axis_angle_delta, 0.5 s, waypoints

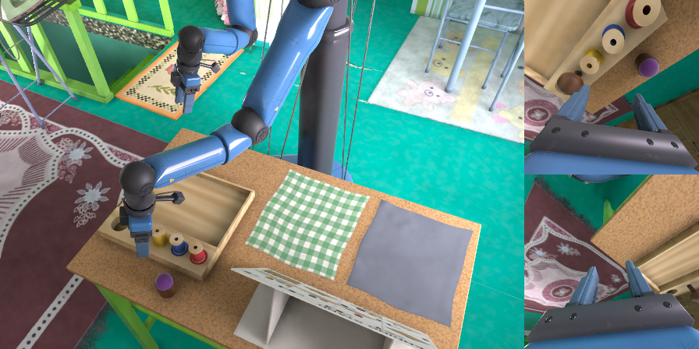R 367 -81 145, 30 0 -95, 0 100 0, 50. L 659 317 140, 19 -6 -98, 33 94 0, 77. Base. Camera 665 978 1056, -30 -57 -77, -86 51 -4

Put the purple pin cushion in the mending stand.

right position: 0.0 0.0 0.0; rotation: 0.66 -0.74 -0.16 0.1
left position: 0.2 8.5 -3.6; rotation: 0.02 0.01 -1.00 7.1; gripper: 8.0
base: 0.0 0.0 0.0
